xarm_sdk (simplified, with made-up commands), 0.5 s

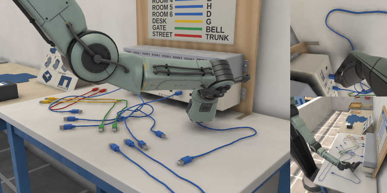R 748 112 69, 49 87 -4, -8 0 -100, 0, tips 17 47 149, 23 60 150, 8 52 83, -13 50 73. Base. Camera 50 -609 366, 53 80 -27, 83 -56 -2
arm.set_servo_cartesian([747.9, 111.8, 69.1, -92.1, 4.0, -29.4])
arm.set_gripper_position(0)
arm.move_thumb(17.4, 46.8, 148.8)
arm.move_index(22.9, 60.2, 149.8)
arm.move_middle(8.0, 52.3, 82.5)
arm.move_ring(-13.5, 49.5, 73.3)
base.move(0.0, 0.0, 0.0)

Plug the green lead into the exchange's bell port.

arm.set_servo_cartesian([746.8, 105.0, 68.6, -92.2, 3.9, -29.3])
arm.set_gripper_position(108)
arm.move_thumb(19.5, 33.1, 148.7)
arm.move_index(19.8, 80.3, 149.8)
arm.move_middle(8.0, 52.5, 89.2)
arm.move_ring(-13.5, 48.5, 79.4)
base.move(-0.1, 0.0, 0.0)
